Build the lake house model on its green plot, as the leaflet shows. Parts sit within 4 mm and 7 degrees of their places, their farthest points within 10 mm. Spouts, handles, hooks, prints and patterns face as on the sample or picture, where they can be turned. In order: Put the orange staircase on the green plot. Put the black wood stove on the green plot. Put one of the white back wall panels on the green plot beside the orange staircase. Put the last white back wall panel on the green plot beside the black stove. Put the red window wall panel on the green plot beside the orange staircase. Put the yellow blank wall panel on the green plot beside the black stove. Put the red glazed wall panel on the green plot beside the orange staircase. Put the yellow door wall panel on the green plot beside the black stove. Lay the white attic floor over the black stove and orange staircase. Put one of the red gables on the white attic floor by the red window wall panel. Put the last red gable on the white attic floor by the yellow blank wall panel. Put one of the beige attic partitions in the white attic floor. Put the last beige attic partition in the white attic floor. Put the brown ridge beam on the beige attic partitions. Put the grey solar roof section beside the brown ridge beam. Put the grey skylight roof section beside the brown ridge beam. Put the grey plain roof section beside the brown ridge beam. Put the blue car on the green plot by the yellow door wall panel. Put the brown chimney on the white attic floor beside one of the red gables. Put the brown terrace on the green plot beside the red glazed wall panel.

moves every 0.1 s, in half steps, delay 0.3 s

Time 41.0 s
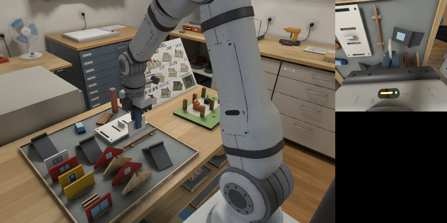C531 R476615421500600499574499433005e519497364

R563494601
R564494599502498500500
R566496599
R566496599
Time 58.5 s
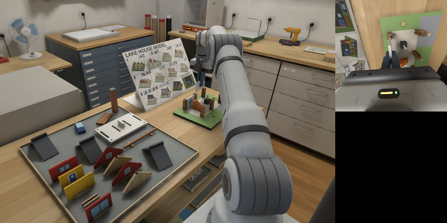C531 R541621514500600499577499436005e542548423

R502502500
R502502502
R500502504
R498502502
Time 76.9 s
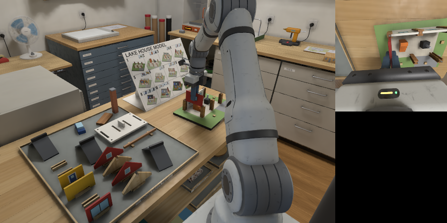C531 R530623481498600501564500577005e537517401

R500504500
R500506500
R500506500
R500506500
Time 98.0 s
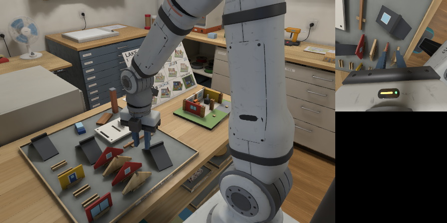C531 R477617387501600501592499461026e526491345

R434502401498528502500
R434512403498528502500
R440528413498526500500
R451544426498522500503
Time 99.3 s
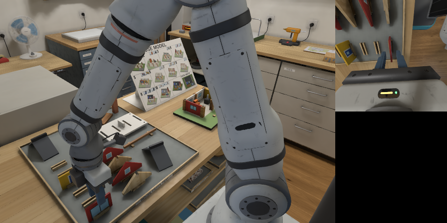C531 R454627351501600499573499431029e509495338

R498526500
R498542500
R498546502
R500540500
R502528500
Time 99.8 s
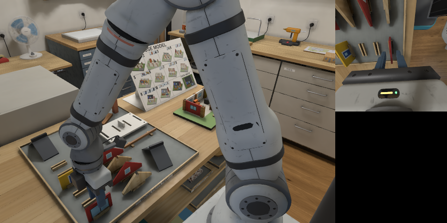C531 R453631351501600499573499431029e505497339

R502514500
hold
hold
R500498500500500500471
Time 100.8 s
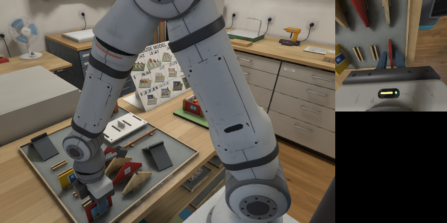C531 R453638351501600499573499431019e499499341

hold
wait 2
R500480500
R504456502
R517432519
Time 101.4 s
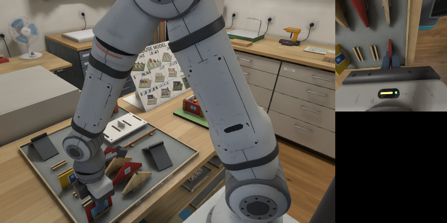C531 R453638351501600499573499431005e499499341

R536422542
R555432565500498500500
R568452579
R574472587
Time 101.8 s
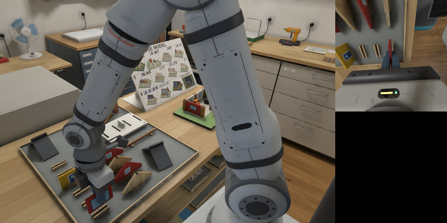C531 R456626355500600499573499431005e511494340

R576480590
R578486592502498498500
R578488592
R576490594
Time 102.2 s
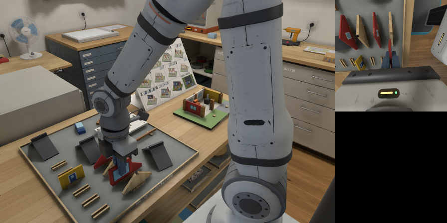C531 R471619371500600499573499432005e525491341

R574490593
R574490595502498498500
R574492597
R572492599
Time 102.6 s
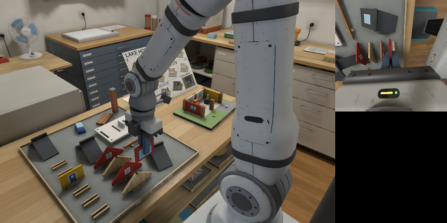C531 R486616390500600499574499432005e531490344

R572492597500498498500
R572494597
R570494599502498500500
R567496601502498500500
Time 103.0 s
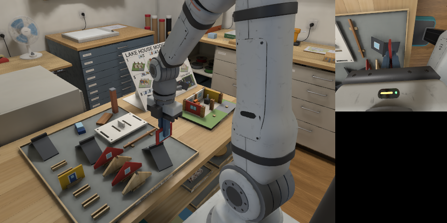C531 R501614409500600499575499433005e532491350

R567496601
R567498601500498498500
R565498603
R565498603
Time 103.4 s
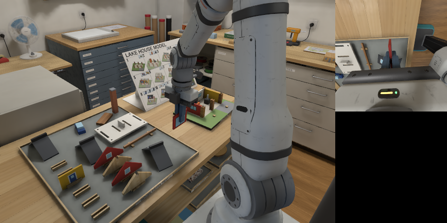C531 R514613428499600499575500434005e534494361

R563498603502498500500
R563498601
R561498601
R561500603500498498500
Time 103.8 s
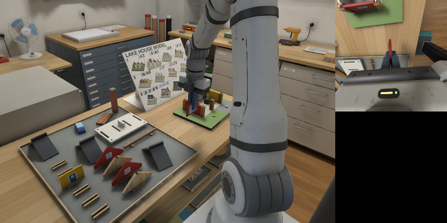C531 R526612446500600499576499435005e536497372

R559504601
R556514595
R548526582
R530534553
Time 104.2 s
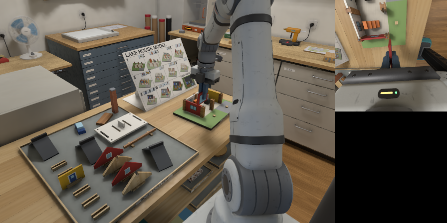C531 R539612467500600498577499436005e541505386

R513534525
R502520504
hold
hold
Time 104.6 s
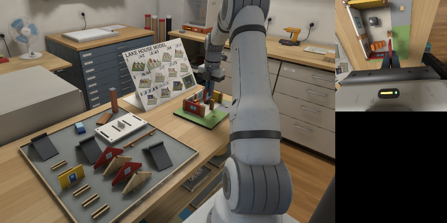C531 R547618482500600499577499436005e545516400

R500500500
hold
R500504500
R500510500500498500500
R500512500
R502512500
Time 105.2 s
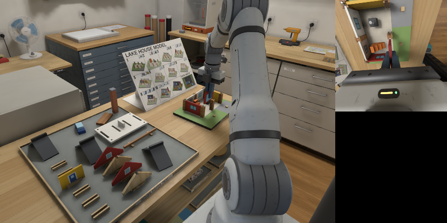C531 R547619482500600499577499436005e545517400

R502508498
R502506498
hold
R500502502
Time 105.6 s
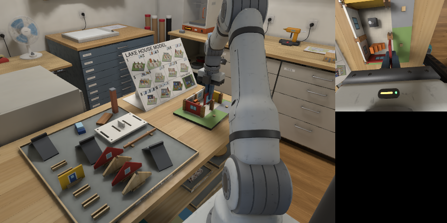C531 R547622482500600499577499437005e545518401

hold
R498502502
hold
R498502500
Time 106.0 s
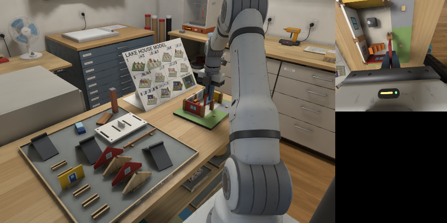C531 R547622482500600499577499437005e545518402

R500500498
R500502498
R502502500
R502504502
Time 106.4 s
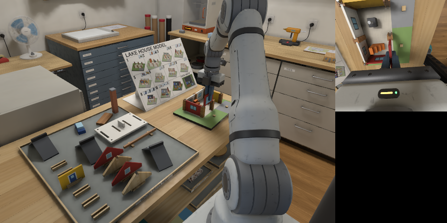C531 R547623482500600499577499437005e545518402

R500506502
R500508500
R500510500
R500512500
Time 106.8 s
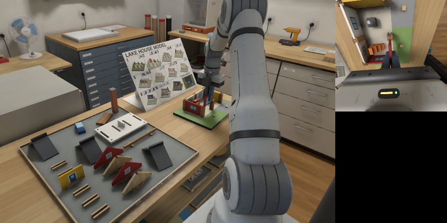C531 R547623482500600499577499437005e545518402

R500512500
R500512500
R500512500
R500512500
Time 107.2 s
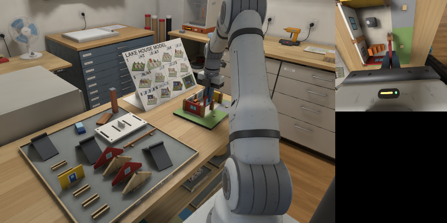C531 R547625482500600499577499437005e545519403

R500512500
R500510500
R502512500
R502510500
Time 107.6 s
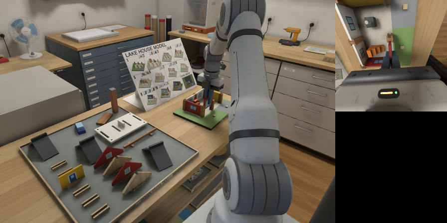C531 R547628482500600499577499437005e545520404

R500512500
R500512500
R500512500
R500512500
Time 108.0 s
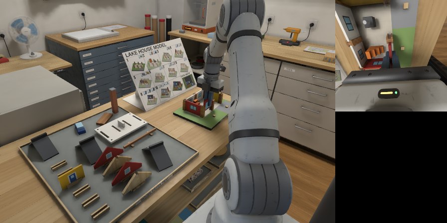C531 R547630482500600499577499437005e545521404

R500512500
R500512500
R502510500
R502510500
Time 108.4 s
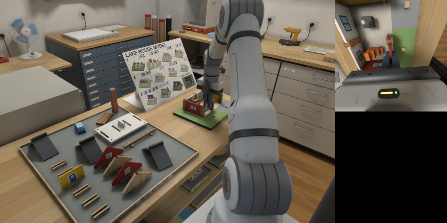C531 R547633482500600499577499437005e545522406

R500510500
R500510500
R500510500
hold
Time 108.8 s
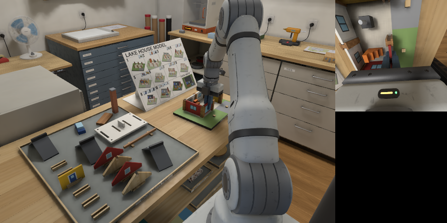C531 R547635482500600499577499437005e545523406

hold
R500502500
R500500500500500500512
hold
